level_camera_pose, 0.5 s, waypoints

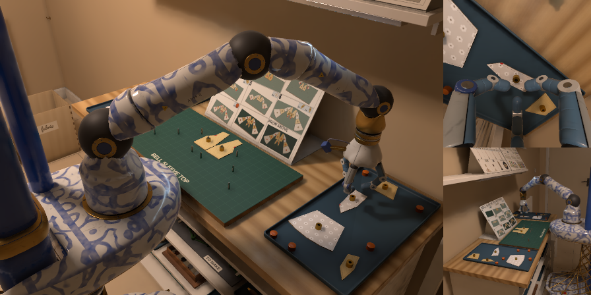R 352 647 791, 0 100 0, 68 0 73, 27, tips 0 -21 133, 19 11 133, -19 11 133. Base. Camera 693, 0 55 83, 100 0 0
R588662448500600500568500573027t500500500i500500500m500500500 B500500500

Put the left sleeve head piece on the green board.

R588671447500600500568500573027t500501500m500500499
